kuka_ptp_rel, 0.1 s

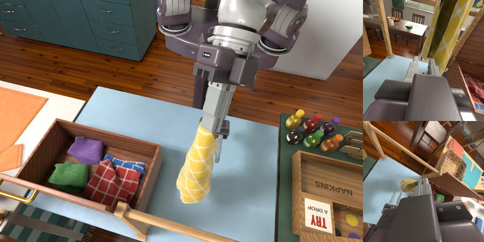R joints -31 42 -27 82 -28 51 -2, 597 38 1336, 65 -3 -76, 53 -70 48, 2. L joints -34 17 87 63 43 -71 -8, 517 60 1029, 98 13 -17, 13 -99 1, 28. Torso joints 822. Base. Camera 810 39 1657, -53 -14 -84, -27 96 1

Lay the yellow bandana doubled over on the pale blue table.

R: PTP_REL {A1 0.00, A2 -0.03, A3 0.00, A4 0.05, A5 -0.01, A6 -0.02, A7 0.01}
R: GRIP(1.5)
L: PTP_REL {A1 1.29, A2 1.67, A3 -1.05, A4 -1.54, A5 -1.11, A6 0.90, A7 -0.39}
